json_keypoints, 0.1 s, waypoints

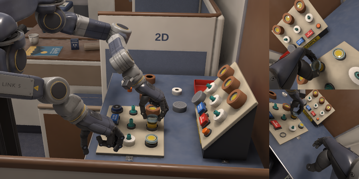R 341 -251 131, 0 0 -100, 94 34 0, 68, tips 15 5 124, 24 88 126, 6 88 126, -10 40 66, -22 39 59. L 482 37 65, -1 1 -100, -100 0 1, 36, tips 15 -21 124, 24 -71 126, 6 -72 125, -10 -42 56, -22 -42 51. Base. Camera 489 -989 699, -6 89 -46, 100 7 0
{"right": {"points": [341.5, -251.8, 251.4, 299.9, -266.5, 131.5, 382.4, -236.3, 131.4], "thumb": [15.1, 5.3, 124.4], "index": [23.5, 88.1, 125.5], "middle": [6.2, 88.1, 125.6], "ring": [-9.9, 39.9, 66.1], "little": [-21.5, 38.8, 59.5]}, "left": {"points": [483.2, 36.8, 185.1, 454.3, 37.5, 65.3, 510.2, 37.3, 64.9], "thumb": [14.9, -20.8, 124.2], "index": [23.8, -71.5, 125.6], "middle": [6.3, -71.9, 124.9], "ring": [-10.4, -42.3, 56.0], "little": [-22.0, -42.2, 50.7]}, "base": [0.0, 0.0, 0.000]}

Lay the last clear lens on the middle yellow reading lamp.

{"right": {"points": [341.6, -252.0, 251.1, 299.9, -266.6, 131.2, 382.5, -236.3, 131.1], "thumb": [15.1, 5.4, 124.5], "index": [23.5, 88.3, 125.5], "middle": [6.1, 89.0, 125.6], "ring": [-9.9, 40.0, 65.7], "little": [-21.3, 38.9, 59.6]}, "left": {"points": [483.0, 37.6, 182.4, 461.7, 38.3, 62.6, 502.7, 38.0, 62.3], "thumb": [15.9, -35.3, 121.3], "index": [22.7, -63.6, 123.4], "middle": [6.2, -64.7, 123.0], "ring": [-10.6, -42.5, 55.9], "little": [-21.6, -42.2, 50.6]}, "base": [0.3, 0.3, 0.000]}
